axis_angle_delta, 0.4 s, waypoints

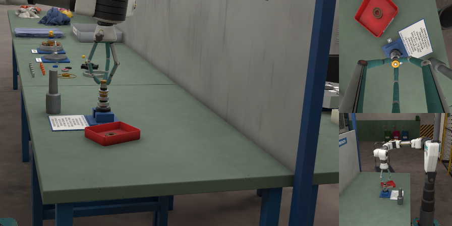R 459 -8 157, 0 0 -100, -50 87 1, 25, tips 0 -19 199, 17 7 199, -15 12 200. Base. Camera -57 -1966 610, 36 89 -27, 93 -36 5

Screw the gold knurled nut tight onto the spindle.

position: 0.1 0.0 0.0; rotation: 0.00 -0.01 1.00 42.7; gripper: 3.3; thumb: 0.0 -0.4 0.0; index: 0.3 0.4 0.0; middle: -0.4 0.1 0.0
base: 0.1 0.0 0.0
